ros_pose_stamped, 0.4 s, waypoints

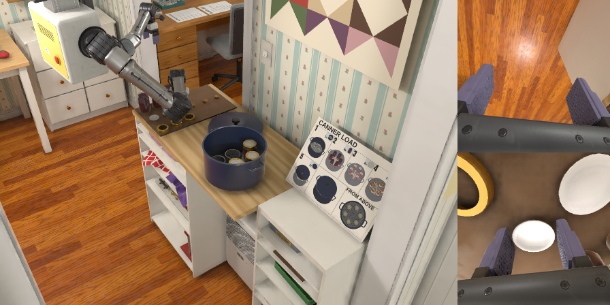R 420 -171 873, 0 0 -100, -69 72 0, 55. L 595 338 1024, 0 0 -100, 0 -100 0, 94. Base. Camera -654 -1792 2083, 52 60 -62, 76 -66 0
right_pose: {position: {x: 0.4198, y: -0.1713, z: 0.8732}, orientation: {x: 0.375, y: -0.927, z: 0.000, w: 0.000}}
right_gripper: {position: 0.0551}
left_pose: {position: {x: 0.5954, y: 0.3383, z: 1.0240}, orientation: {x: -1.000, y: 0.000, z: 0.000, w: 0.000}}
left_gripper: {position: 0.0940}
base: {forward: 0.0000, left: 0.0000, turn_left: 0.000}

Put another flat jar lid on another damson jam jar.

right_pose: {position: {x: 0.4199, y: -0.1715, z: 0.8754}, orientation: {x: 0.375, y: -0.927, z: 0.000, w: 0.000}}
right_gripper: {position: 0.0448}
base: {forward: 0.0000, left: 0.0001, turn_left: 0.000}
